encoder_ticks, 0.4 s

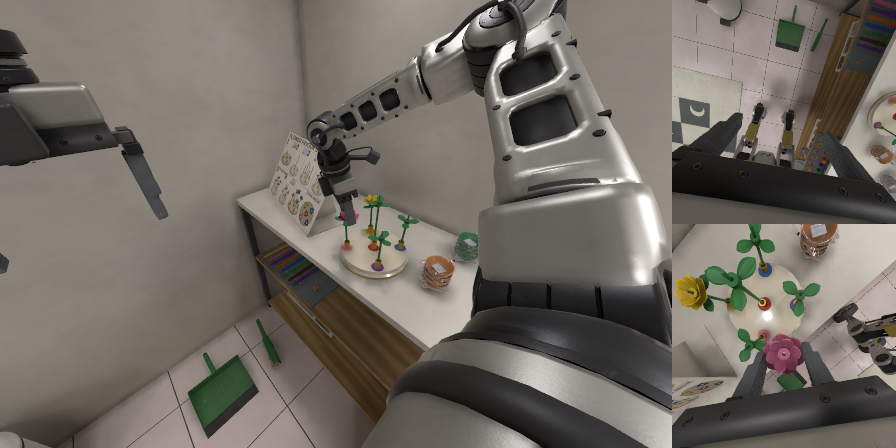R joints -36 134 15 94 -63 73 139, 420 -423 196, -13 -21 -97, -87 50 0, 47. L joints 125 9 -95 79 124 -97 71, 404 -14 370, 0 0 -100, 0 -100 0, 110. Torso joints 411. Base. Head -45 35. Camera 102 -62 501, 58 -58 -57, -71 -71 0
1633,3576,2216,3120,1326,2875,3630,47,3470,2151,966,2951,3458,945,2855,110,411,0,0,2048,1536,2445

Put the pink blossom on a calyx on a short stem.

1611,3580,2225,3081,1333,2878,3605,38,3470,2151,965,2950,3458,945,2854,110,411,0,0,2048,1536,2445
